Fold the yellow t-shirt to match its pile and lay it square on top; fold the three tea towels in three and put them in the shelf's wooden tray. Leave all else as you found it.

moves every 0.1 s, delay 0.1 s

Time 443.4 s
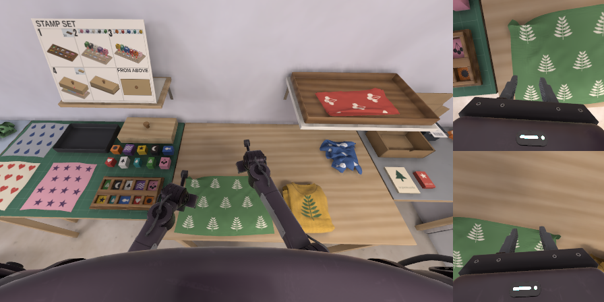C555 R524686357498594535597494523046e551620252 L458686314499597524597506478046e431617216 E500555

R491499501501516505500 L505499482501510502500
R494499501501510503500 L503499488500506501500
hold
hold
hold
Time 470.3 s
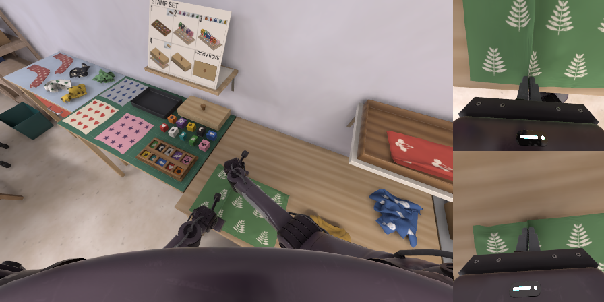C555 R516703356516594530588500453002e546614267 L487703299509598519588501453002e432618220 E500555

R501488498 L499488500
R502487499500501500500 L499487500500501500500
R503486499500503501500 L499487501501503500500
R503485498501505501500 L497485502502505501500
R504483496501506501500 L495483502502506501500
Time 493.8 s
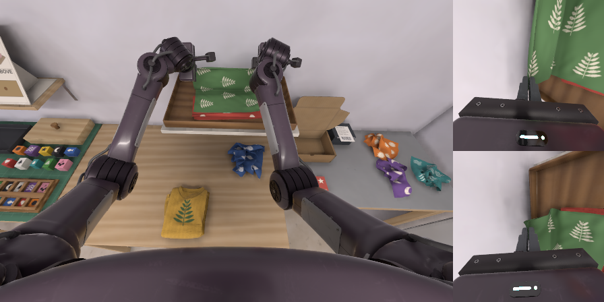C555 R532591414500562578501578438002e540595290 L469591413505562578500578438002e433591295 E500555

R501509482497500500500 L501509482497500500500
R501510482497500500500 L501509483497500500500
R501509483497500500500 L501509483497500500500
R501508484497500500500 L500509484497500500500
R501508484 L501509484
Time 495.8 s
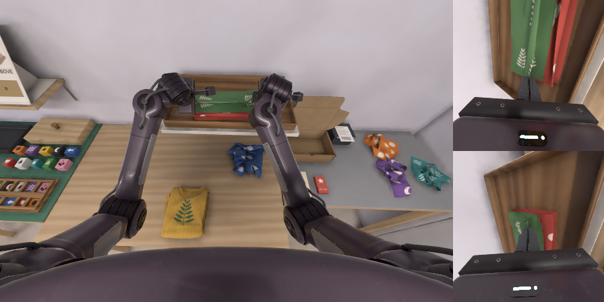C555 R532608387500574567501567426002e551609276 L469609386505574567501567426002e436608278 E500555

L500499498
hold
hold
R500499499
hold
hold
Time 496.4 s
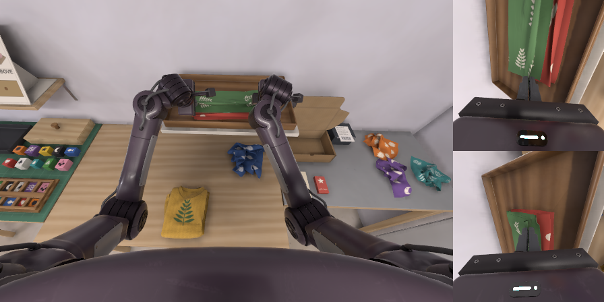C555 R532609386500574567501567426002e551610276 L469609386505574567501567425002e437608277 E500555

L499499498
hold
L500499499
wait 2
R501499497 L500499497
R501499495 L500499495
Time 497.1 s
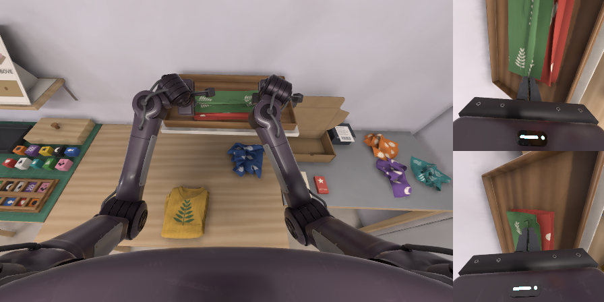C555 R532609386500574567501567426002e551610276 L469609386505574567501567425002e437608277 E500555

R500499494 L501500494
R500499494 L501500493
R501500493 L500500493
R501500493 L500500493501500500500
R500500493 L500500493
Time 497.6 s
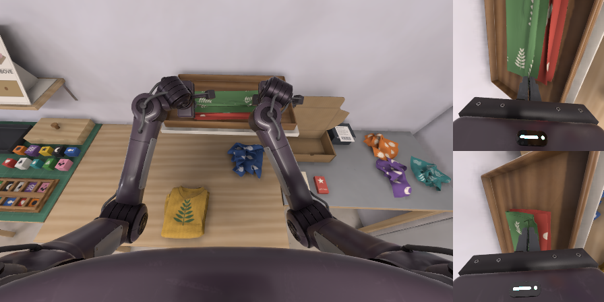C555 R533609384500574567501567426002e553611275 L469609383505574567501567426002e437610275 E500555

R500500492501500500500 L500500493
R500500492 L500500492
R501500492 L500500492
R501500492 L500499493
R500500493 L501500493
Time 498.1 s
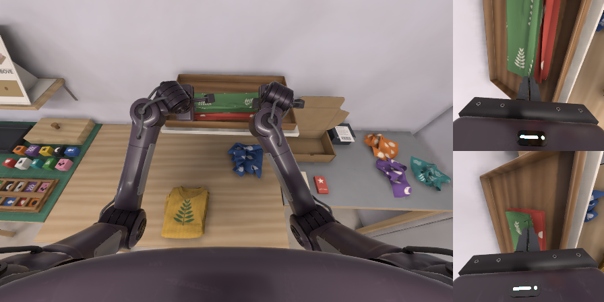C555 R533610380500574568501568426002e555612272 L469610380505574567501567426002e436611272 E500555

R500499494 L501500493501500501500
R500499494 L500500494
R500499494501500500500 L499499495
R500499495 L500500495
hold
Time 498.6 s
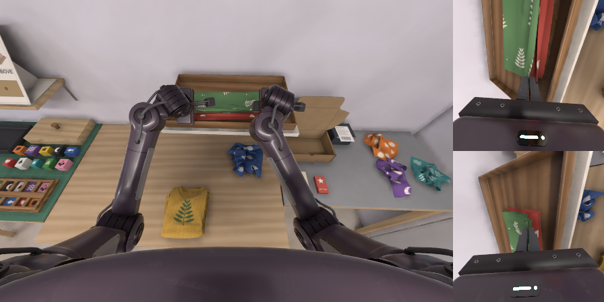C555 R532610377500573568501568427002e557613271 L469610377505573568500568427002e435612270 E500555

hold
hold
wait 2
R500499498
hold
hold
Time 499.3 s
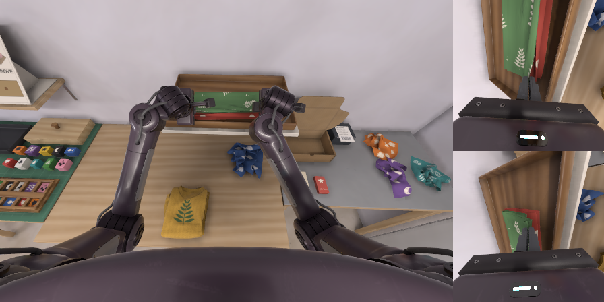C555 R532610377500573568501568427002e557613271 L469610377505573568500568427002e435612270 E500555

hold
R500494504501501500500 L500494504501500500500
R500489510502501500500 L500489510502500500500
R500486514502500500500 L500487514502500500500
R500486515503500500500e490495509 L500486515503500500500
R500484514504500500500 L500484514504500500500
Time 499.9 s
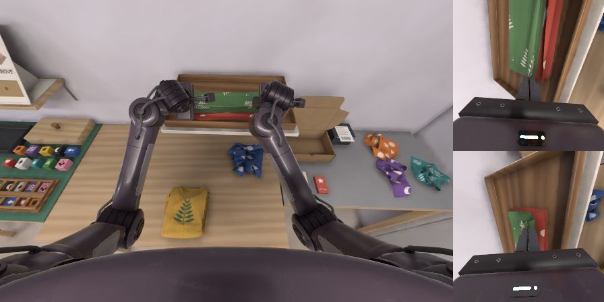C555 R532606381500572570500570428002e555611274 L469607381505572570500570428002e435610274 E500555

R500483514504500500500 L500483514504500500500
R500481514504500500500 L500481514504500500500
R500482514503500500500 L500481514504500500500
R501480513504500500500 L501481513504500500500
R501480512505500500500 L501480512504500500500
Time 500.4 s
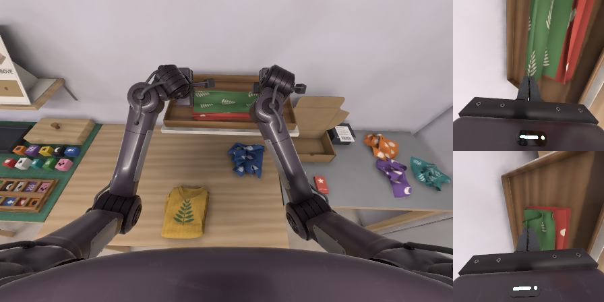C555 R532597390500567574500574433002e552607279 L469597390505567575500575433002e433605281 E500555

R501479510505500500500 L500479510504500500500
R500478507504500500500 L500477507505500500500e501492509
R500477505505500500500 L500477505505500500500e500493507
R501476504506500500500 L501476504506500500500e497492508
R501475503506500500500 L501476504506500500500e495491509
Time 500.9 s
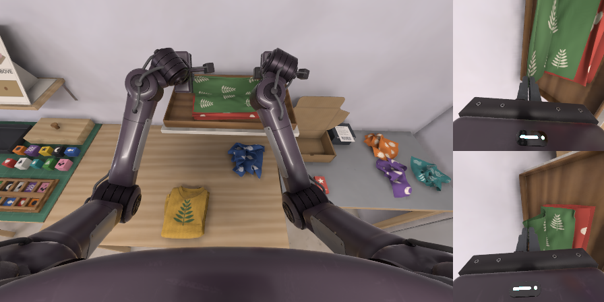C555 R532586396500561580500580439002e549604284 L469586395505561579500580439002e433601285 E500555

R500476503505500500500 L500476503506500500500e495490509
R500475503506500500500 L500475503506500500500e495490508
R501475502506500500500 L500475502506500500500e496490508
R501475501506500500500 L501475501506500500500e496491507
R501475500506500500500 L501475500506500500500e496491507
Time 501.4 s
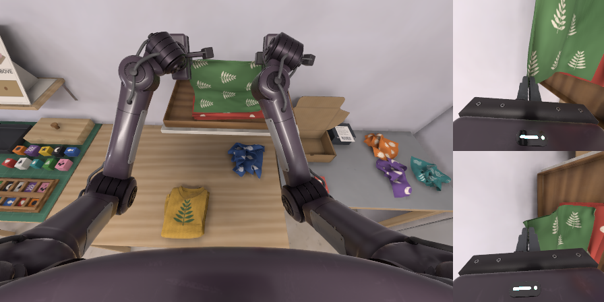C555 R532573398500552586501586448002e549601287 L469573398505552586500586448002e431597289 E500555

R501475499506500500500 L500474499506500500500e496491507
R500474497505500500500 L500474497505500500500e498491507
R500473494505500500500 L501473494505500500500
R501473492504500500500 L501473492504500500500
R501472489504500500500 L500473489504500500500
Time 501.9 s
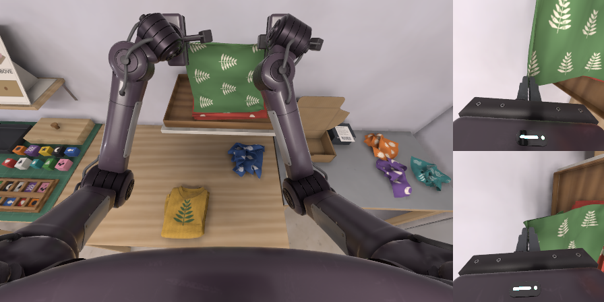C555 R532559398500543590501590457002e550598290 L469559398505543590500590457002e430594292 E500555

R501473486504500500500 L501473486504500500500
R501475484504500500500 L501475484504500500500
R501477482504500500500 L500477483504500500500
R500480482504500500500 L500481482504500500500
R500484482504500500500 L501484481504500500500
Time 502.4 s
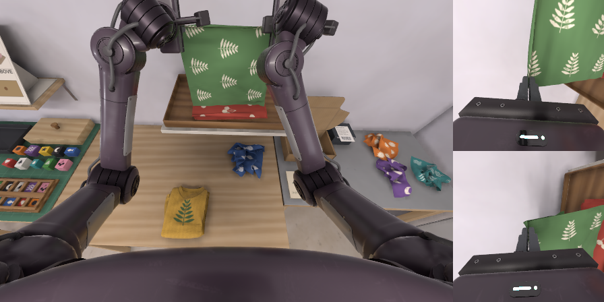C555 R532546391500536593501593464002e557593294 L469546391505536593500593464002e434593293 E500555

R500487480503500500500 L500488481503500500500
R500490478 L500490479
R500491476501500500500 L501492476501500500500
R501492474 L502493474
R501494473 L501493474
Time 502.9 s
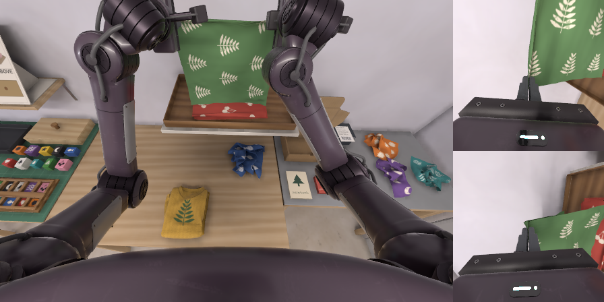C555 R532539381500532595501595468002e570589297 L469540380505532595501595468002e439596291 E500555

R500495473 L500495474
R499496475501500500500 L499496475501500500500
R499497477 L499498477
R498499479 L499499479
R498500480 L499500481
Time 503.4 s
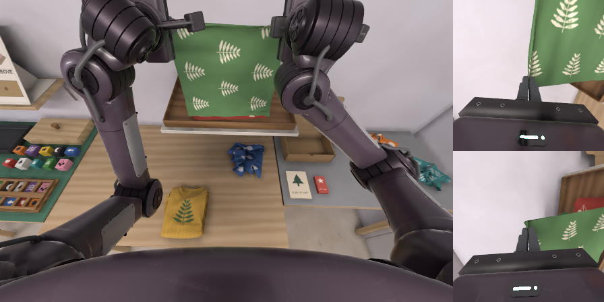C555 R532537368500531595501595469002e586580297 L469537367505531595500595469002e447601288 E500555

R499501482 L499501483
R500501483 L500502484
R499502484 L500502484
R499502486 L499502485
R499503487 L499502487
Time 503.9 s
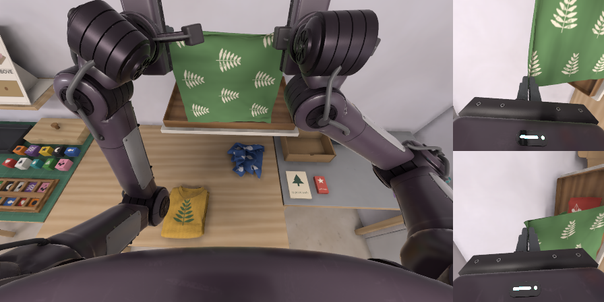C555 R532538359500531595501595469002e595575295 L469539358505531595500595469002e451604283 E500555

R499503487 L499503488
R499503489 L499504489
R499503491 L500503491
R499502494 L499501494
R499500497 L499500497
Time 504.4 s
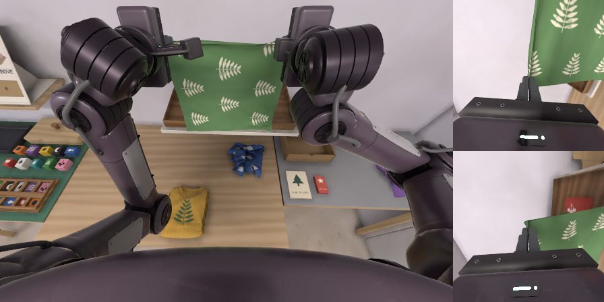C555 R532541353500531595501595469002e599573293 L469541353505531595501595469002e452607280 E500555

R499499498
hold
hold
hold
hold
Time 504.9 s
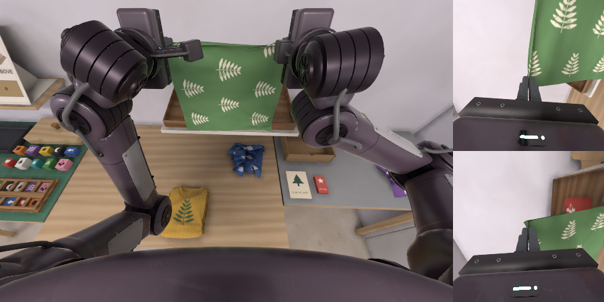C555 R532541353500531595501595469002e599573292 L469541352505531595500595469002e452607280 E500555

R498499497 L499499498
hold
hold
hold
hold
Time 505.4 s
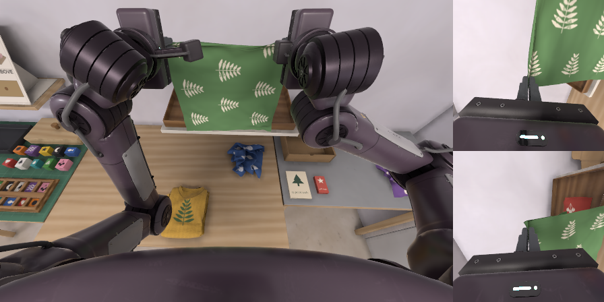C555 R532541353500531595501595469002e600572293 L469541352505531595500595469002e452607280 E500555

hold
hold
hold
hold
hold
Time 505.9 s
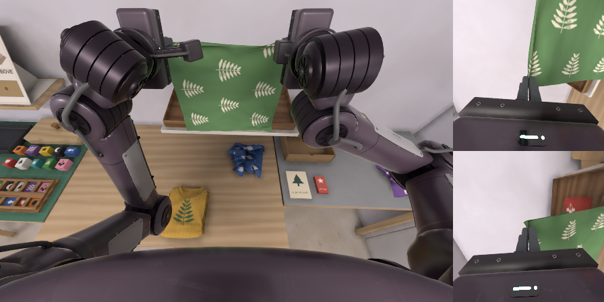C555 R532541353500531595501595469002e600572293 L469541352505531595500595469002e452607280 E500555

hold
hold
hold
hold
hold
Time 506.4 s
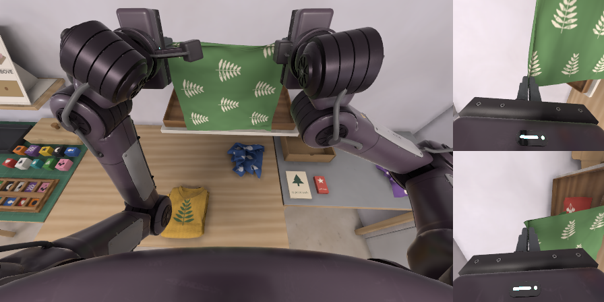C555 R532541353500531595501595469002e599572293 L469541352505531595500595469002e452607280 E500555

hold
hold
hold
hold
R499502499 L499502498
R499505499499500500500 L499506498
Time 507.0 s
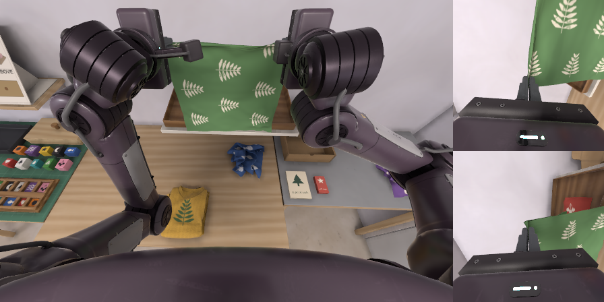C555 R532541353500531595501595469002e599572293 L469541352505531595500595469002e452607280 E500555

R499507498 L499507498499500500500
R499507498 L499507499
R499507498499500500500 L499507499499500500500
R499507498 L499507498
R499507498499500500500 L499507498499500500500
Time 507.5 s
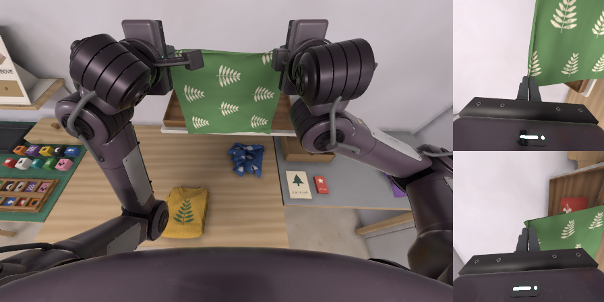C555 R532545353500533594501594467002e600574291 L469545352505533594500595467002e450609277 E500555

R499506498499500500500 L499506499
R499505500 L499505500499500500500
R499505502499500500500 L499504501
R499504504 L499504504499500500500
R499503507 L499503508
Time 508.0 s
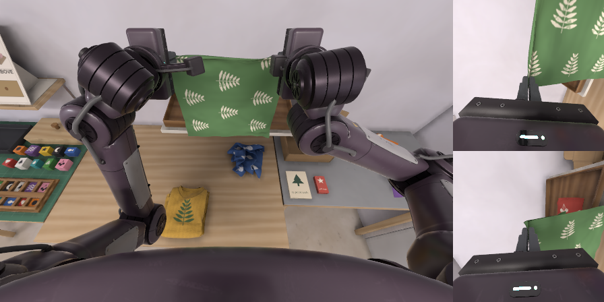C555 R532549354500535594501594465002e600576290 L469548353505534594500594466002e449610275 E500555

R499502511500500500500 L499503511
R499502513499500500500 L499503513500500500500
R499502515 L499502516499500500500
R499502517 L499501518
R499502519 L500502519
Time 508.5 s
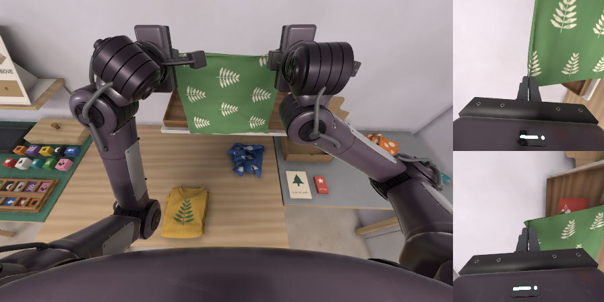C555 R532550362499536593501593464002e595581291 L469550361505536593500593464002e445609278 E500555

R499502520500500500500 L500503519500500500500
R499503519499500500500 L499503519499500500500
R499503518 L499503518
R500503517 L499503517
R500504516499501500500 L499504517499500500500
